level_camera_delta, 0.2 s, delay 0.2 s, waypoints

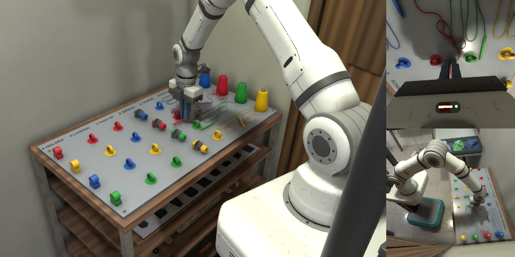R -12 625 1032, -1 100 0, 73 0 -68, 6. Base. Camera 649, 1 55 84, 100 -2 0

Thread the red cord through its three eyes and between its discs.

R510480530500499500494 B501500500
